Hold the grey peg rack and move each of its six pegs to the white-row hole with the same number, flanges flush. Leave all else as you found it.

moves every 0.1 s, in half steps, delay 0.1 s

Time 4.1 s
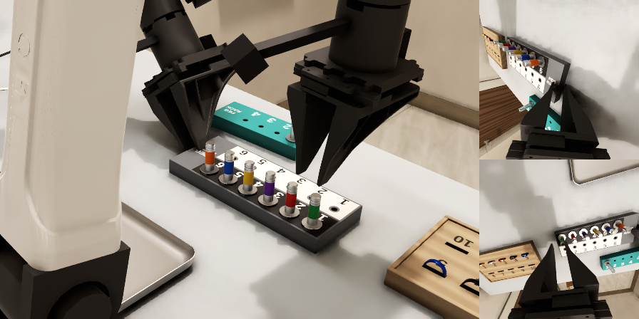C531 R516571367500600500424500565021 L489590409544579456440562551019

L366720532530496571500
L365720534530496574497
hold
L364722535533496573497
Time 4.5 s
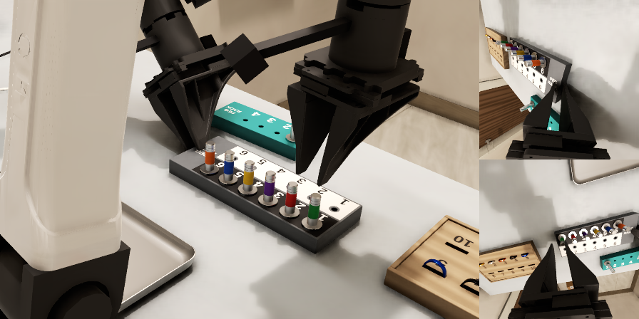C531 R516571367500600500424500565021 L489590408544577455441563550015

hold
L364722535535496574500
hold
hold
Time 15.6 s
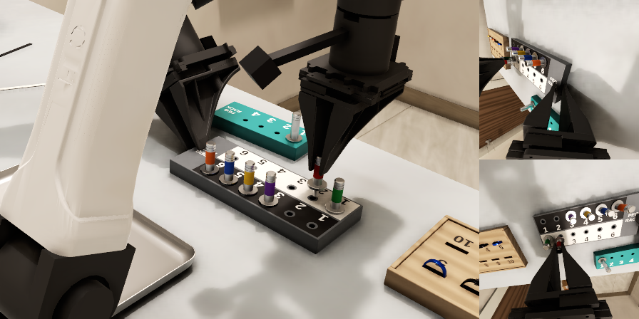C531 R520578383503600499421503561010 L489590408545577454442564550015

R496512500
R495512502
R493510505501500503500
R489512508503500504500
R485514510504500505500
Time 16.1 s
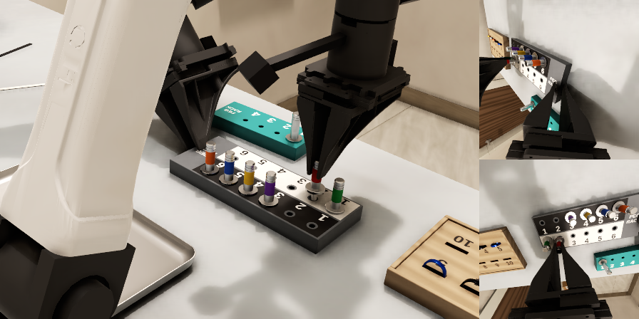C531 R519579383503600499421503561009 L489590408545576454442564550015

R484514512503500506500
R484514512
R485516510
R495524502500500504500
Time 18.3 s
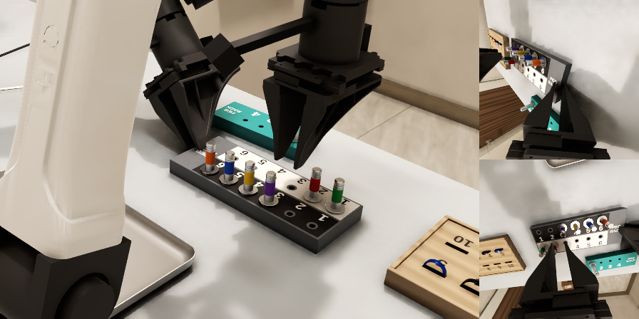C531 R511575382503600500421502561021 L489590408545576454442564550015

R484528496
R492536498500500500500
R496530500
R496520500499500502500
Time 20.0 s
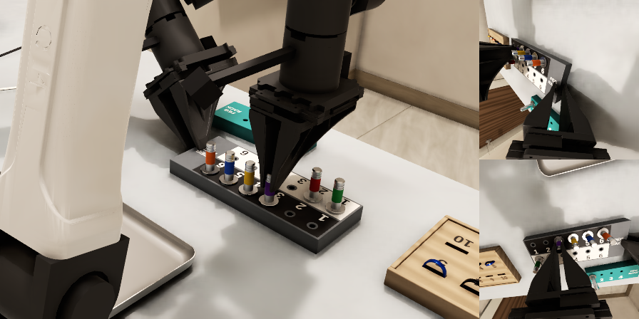C531 R508582381502600500421502561009 L489590408545576453442564550015

R498490499
R500482500498500499500
R499474502498498499509
R502470501497500501500
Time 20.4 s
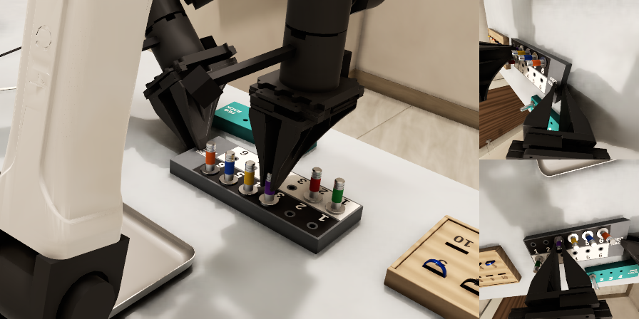C531 R508581381502600499421502561009 L489590408545576453442564550015

R505474507
R512476516
R522484526501500498500
R525492534
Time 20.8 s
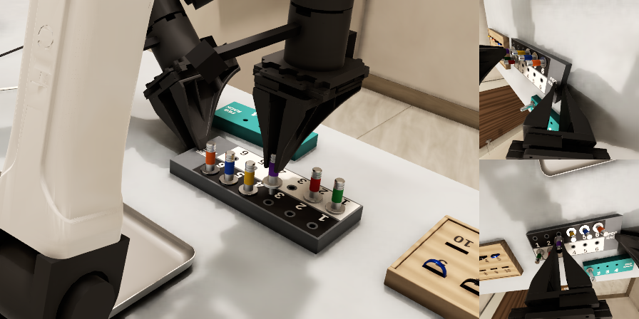C531 R509577382502600499421502561009 L489590408545576453442564550015

R525502534501498498500
R521510528501500498500
R513512514
R505512503
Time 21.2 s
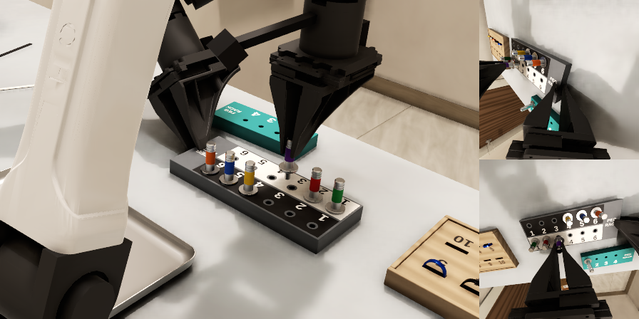C531 R513577388503600500421502561009 L489590408545576453442564550015

R503508499
hold
R501502498
R501500498
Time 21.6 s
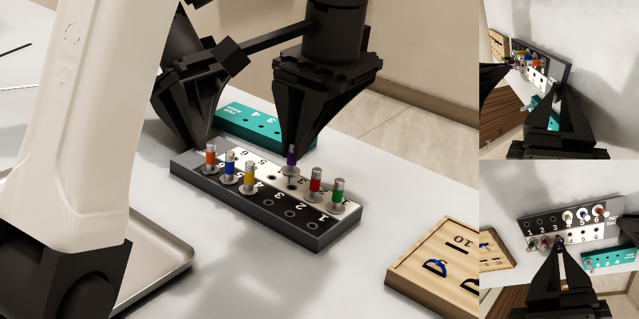C531 R514578389503600500421502561009 L489590408545576453442564550015

hold
R503500499500500500500
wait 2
R505506496498500499490
R506510494
R503512495
R503512495
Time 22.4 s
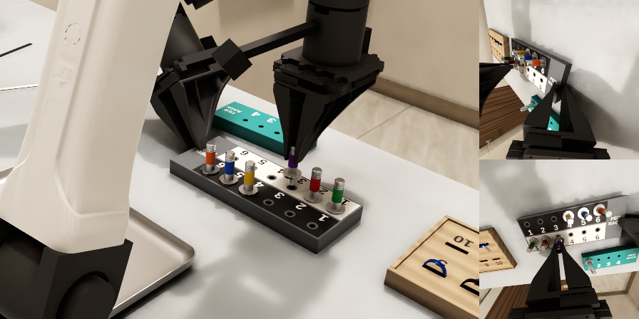C531 R514579388503600500421502561009 L489590408545576453442564550015

R507512492498500499500
R510512490496500498500
R511514488495500497500
R514514487
R515514485
R513516484495500497500
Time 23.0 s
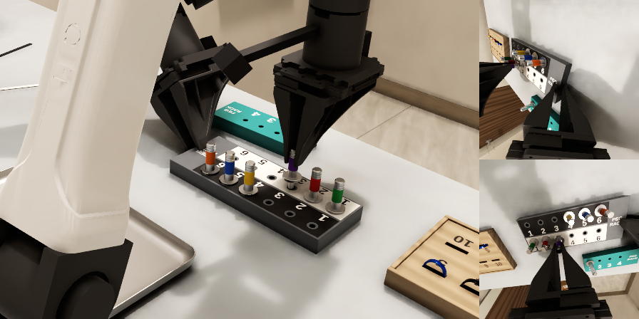C531 R515579388504600500421503561009 L489590408545576453442564550015

R502524492496500500500
R492532498496500503500
R493526501496500503500
hold
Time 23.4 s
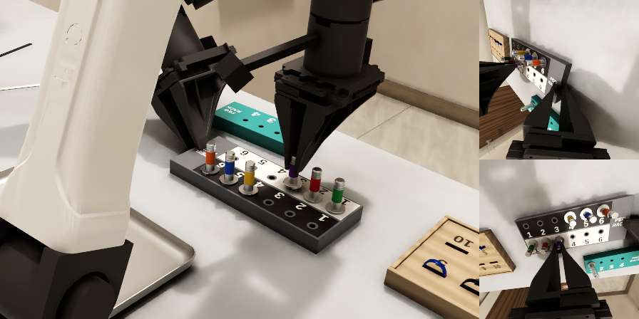C531 R514582388503600501421502561009 L489590408545576453442564550015

R496510495496500503500
hold
R496510498
hold
hold
R498506499499500502500
R500500500499500502512
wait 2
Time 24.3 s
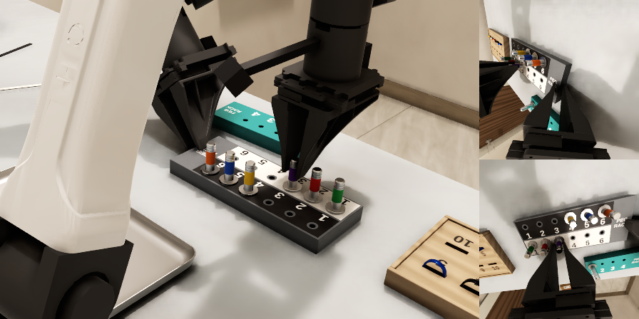C531 R514582388502600500421501561021 L489590408545576453442564550015

R500502500500500500500
R500498500
R496480500
R492460498
R481456497500500500500
R469468494
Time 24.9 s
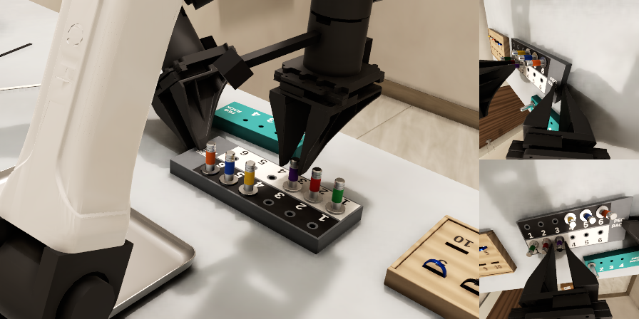C531 R514579388502600500421502561021 L489590408545576453442564550015

R456482492
R450494491502500496500
R457506490501500498500
R472518494
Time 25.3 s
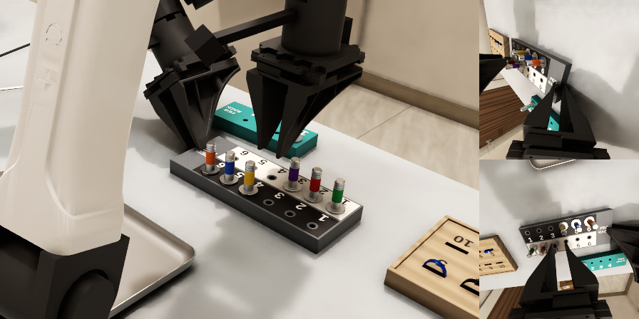C531 R507575386502600500421502561021 L489590408545576453442564550015

R489530496
R495536497
R496530498500500500500
R496522498
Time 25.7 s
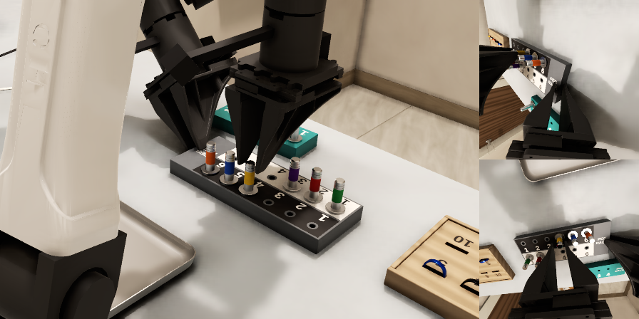C531 R503580386502600500421502561021 L489590408545576453442564550015

R498514499497500501500
hold
hold
R497502501500500500479
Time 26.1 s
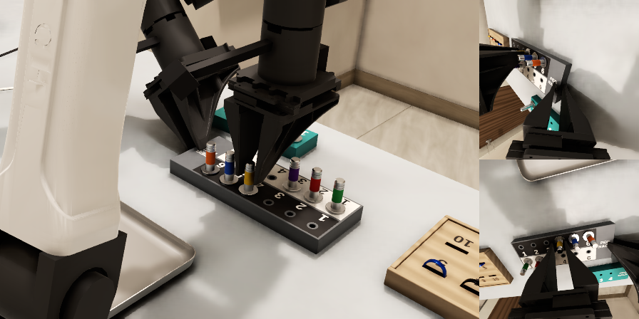C531 R503583385502600500421502561021 L489590408545576453442564550015

hold
hold
hold
hold
hold
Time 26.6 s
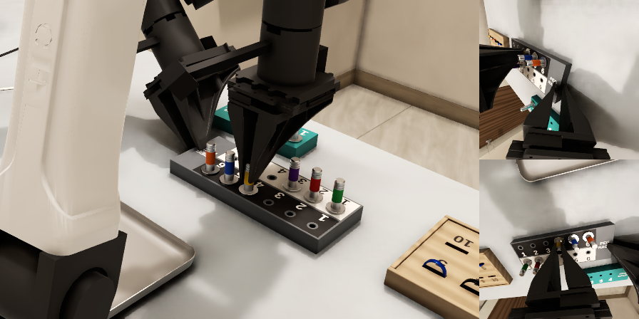C531 R503583385502600500421502561009 L489590408545576453442564550015

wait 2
R500498500500500500509
R501496498
R500490500
R499482502
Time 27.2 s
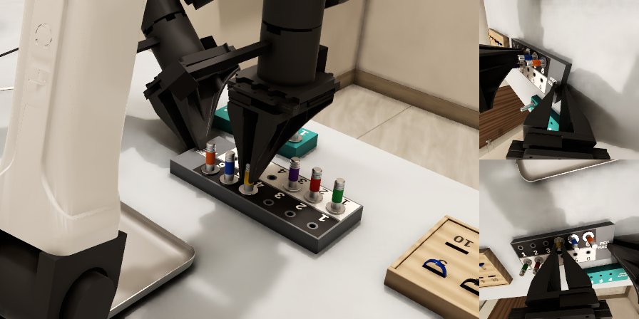C531 R503583385502600500421502561009 L489590408545576453442564550015

R499476502499500502509
R502472501497500501500
R505472507
R515476515500500500500
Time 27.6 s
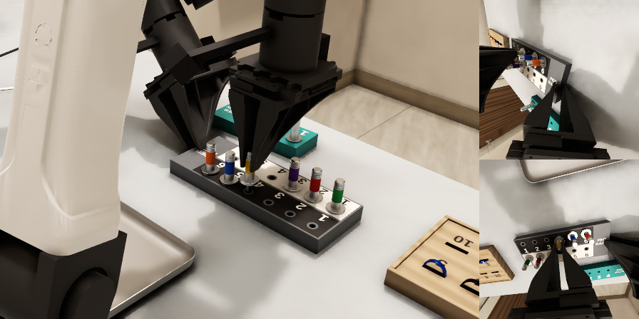C531 R503579385501600499421502561009 L489590408545576453442564550015

R520484527
R525492534501500498500
R525502534503500499500
R521510528503500499500
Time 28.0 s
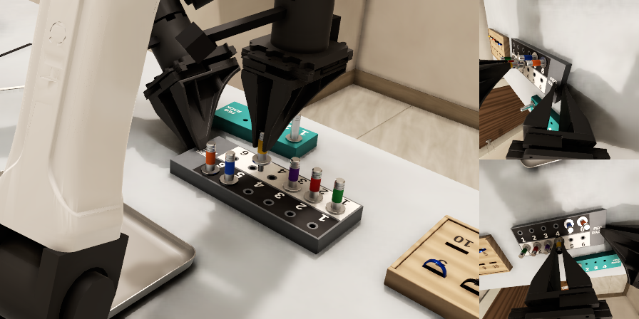C531 R507576391502600500421502561009 L489590408545576453442564550015

R514514512
R508514502
R504508500500500500500
hold
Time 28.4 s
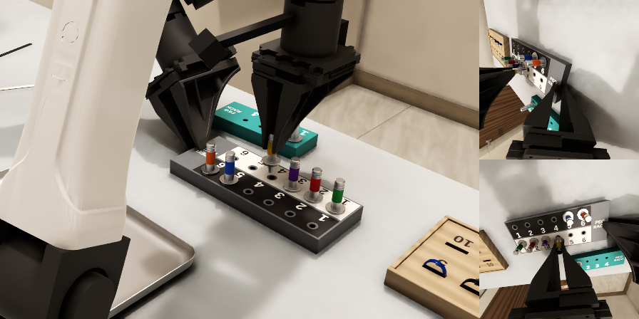C531 R509578393502600501421502561009 L489590408545576453442564550015

R500502500
R500500500
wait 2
R503506499500500500490
R504510497
R502514496
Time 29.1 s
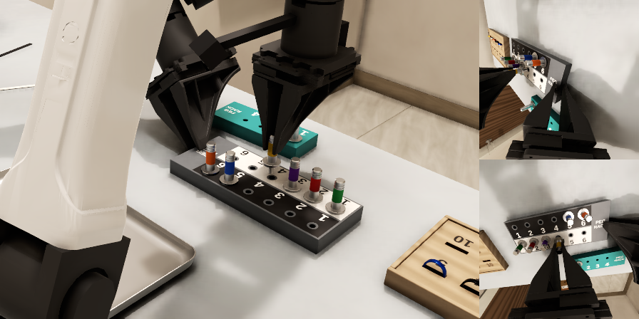C531 R509578393502600501421501561009 L489590408545576453442564550015

R503514495
R507512492496500498500
R510512490
R513514489495500497500
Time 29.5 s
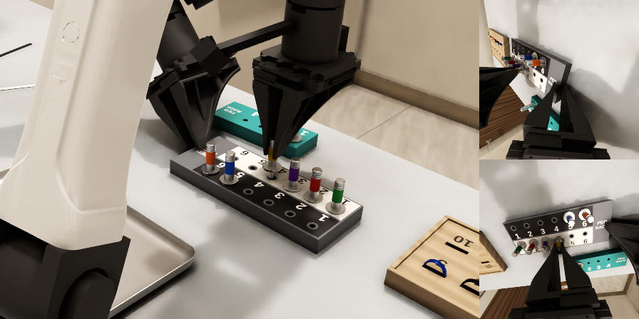C531 R509580393503600501421502561009 L489590408545576453442564550015

R514514487
R514514487496500495500
R511516488
R501524494496500500500
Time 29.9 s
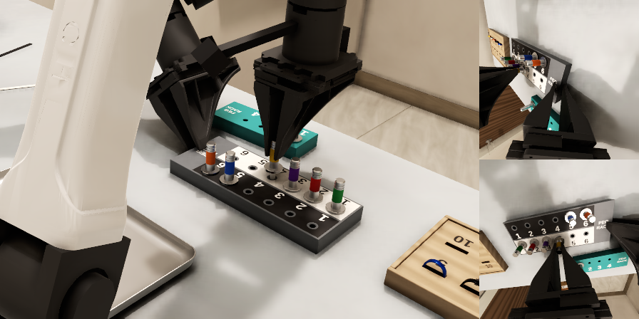C531 R510580392503600501421502561009 L489590408545576453442564550015

R492532498495500504500
R491524500
R495510497498500504500
R496510495
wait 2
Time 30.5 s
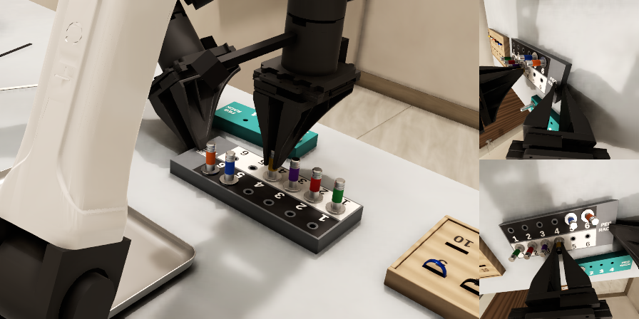C531 R509583393502600501421501561009 L489590408545576453442564549015

R496506498499500502500
R501502498500500500512
R498500499
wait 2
R500498500
R498476499
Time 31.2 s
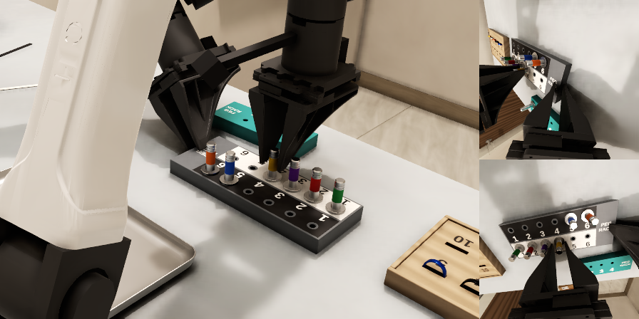C531 R509583393502600500421501561021 L489590408545576453442564549015

R494456499
R484452496
R469466494
R455480494
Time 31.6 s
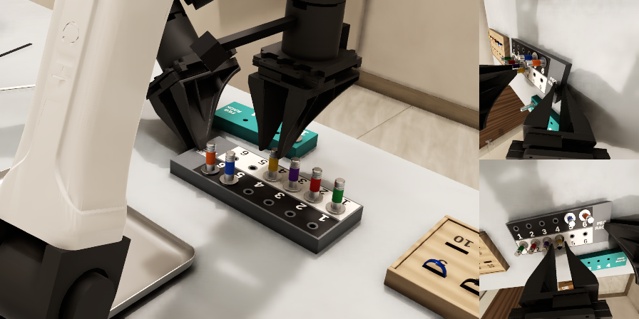C531 R508577392502600500421502561021 L489590408545576453442564549015

R448494490501500498500
R456508489501502498500
R470518493
R486530497
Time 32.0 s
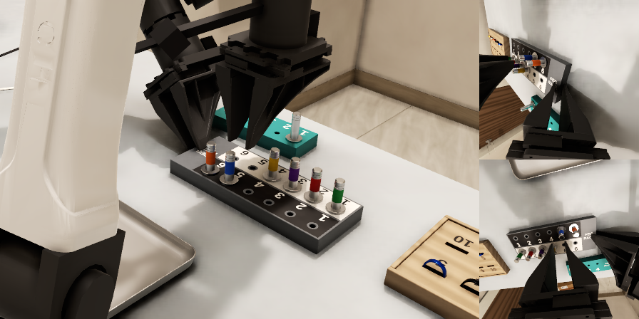C531 R500576390502600501421502561021 L489590408545576453442564549015

R495534497500500500500
R499530497
R498520499
R498514499
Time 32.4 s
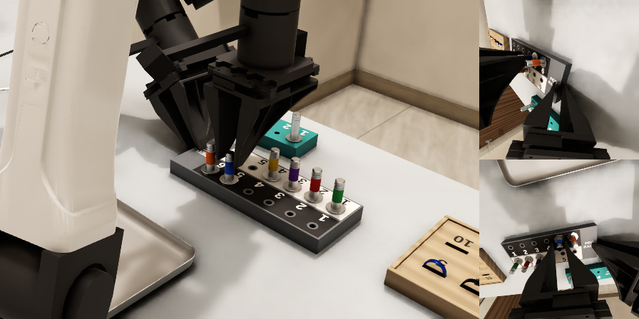C531 R498581390502600501421501562021 L489590408545576453442564549015

R499508497497500501500
hold
R501504498498500499479
hold
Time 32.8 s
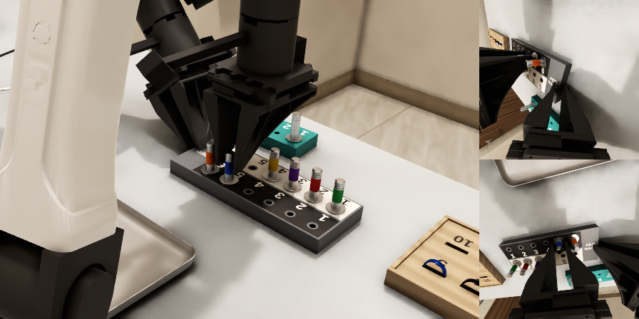C531 R497582390502600501421501561021 L489590408545576453442564549015

hold
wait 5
R499500497500500500509
R499496497
R498488499
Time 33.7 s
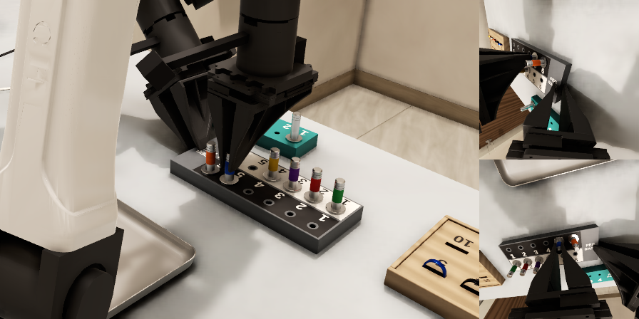C531 R498582390502600501421501562009 L489590408545576453442564549015

R500482500
R501476498499500502500
R500472500497500501509
R505472507
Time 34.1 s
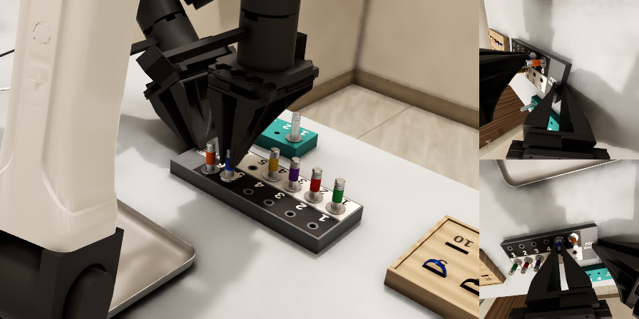C531 R498581390502600500421501562009 L489590408545576453442564549015

R515474515500500500500
R520484527
R526492532500500500500
R526504532503500499500
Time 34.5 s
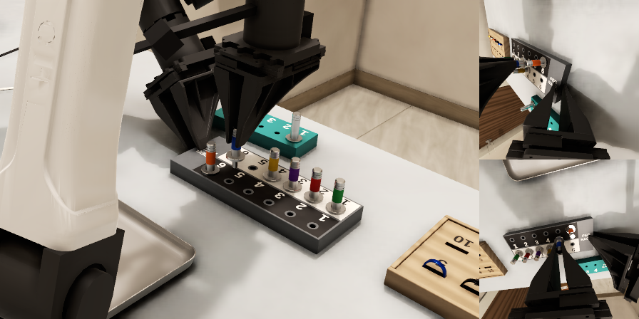C531 R500576392502600500421501561009 L489590408545576453442564549015

R521510528
R513514514
R507512504
R503508499500500500500
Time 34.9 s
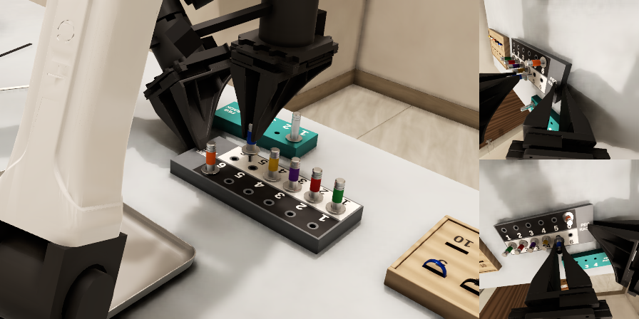C531 R504578397502600501421501561009 L489590408545576453442564549015

hold
R498502499
R500500500
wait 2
R502504501500500500490
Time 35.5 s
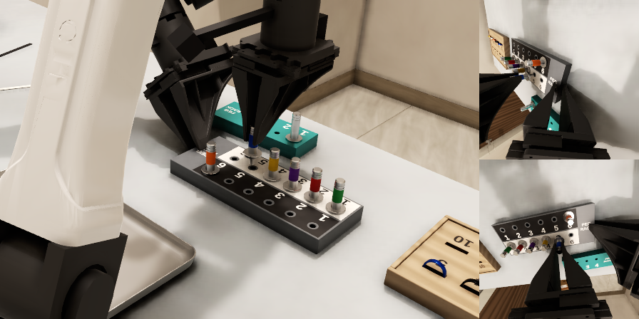C531 R504578397503600501421501561009 L489590408545576453442564549015

R504508497
R502512496499500502500
R500514496
R506512494498500499500
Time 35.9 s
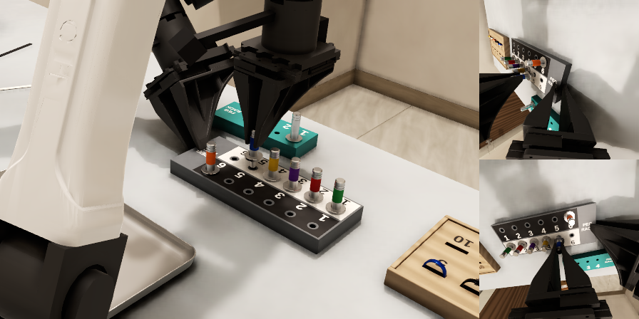C531 R504579397502600501421501561009 L489590408545576453442564549015

R509510491496500498500
R510510490496500498500
R513508489496500495500
R516508488
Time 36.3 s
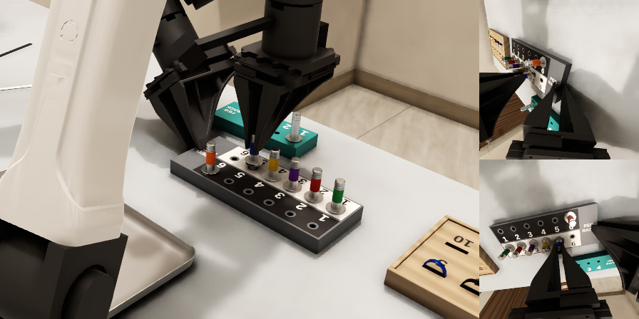C531 R505581397503600501421501561009 L489590408545576453442564549015

R513508489
R504516493496500500500
R492522498498500504500
R491520500498500504500
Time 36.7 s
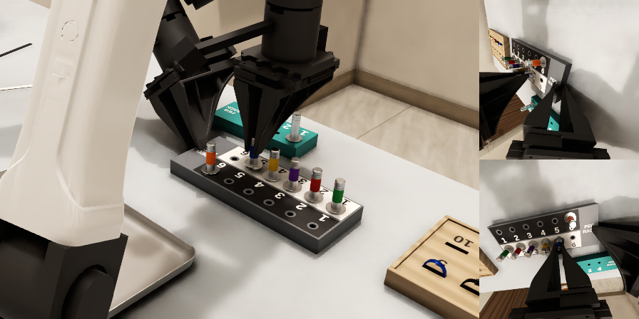C531 R504582397502600501421501561009 L489590408545576453442564549015

R495512497
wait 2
R496506498
R498502499500500500512
hold
R499502502
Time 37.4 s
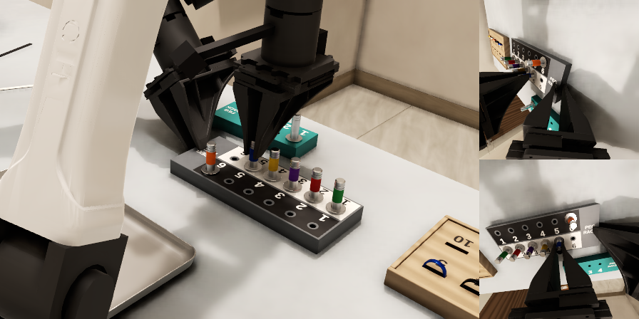C531 R504582397502600501421501561019 L489590408545576453442565549015

R499500502
R499494502
R496474503
R493454501
R482454499
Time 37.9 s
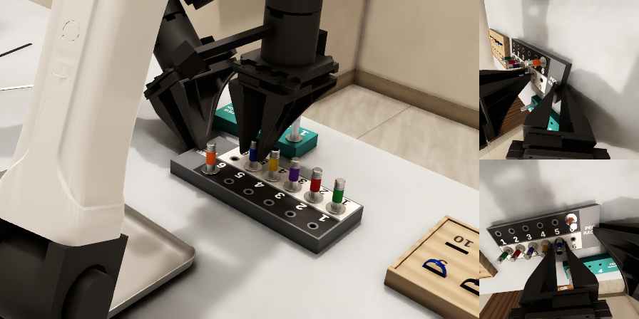C531 R504582397502600500421501561021 L489590408545576453442565549015

R469466494
R456482492
R449494488
R457508488501500498500
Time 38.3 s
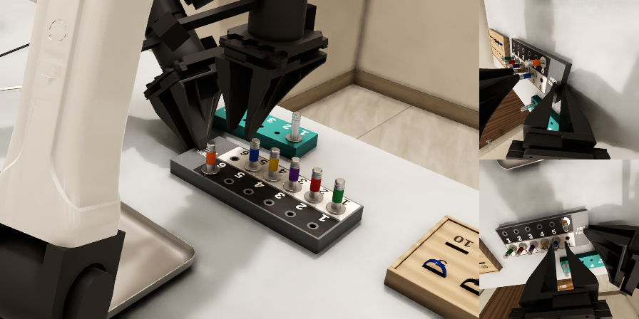C531 R499575396502600501421501561021 L489590408545576453442565549015

R473518492
R488530498
R496536500500500500500
R499530497
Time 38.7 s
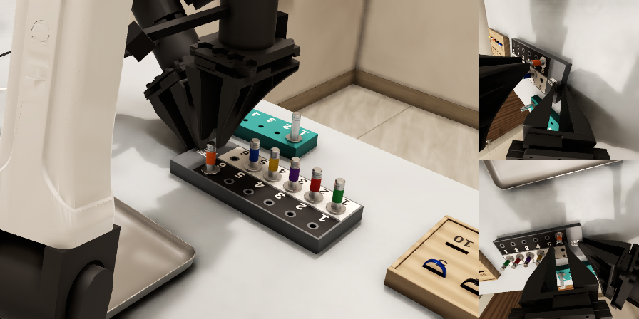C531 R493579395503600502421501561021 L489590408545576453442565549015

R497522496497500501500
hold
hold
hold
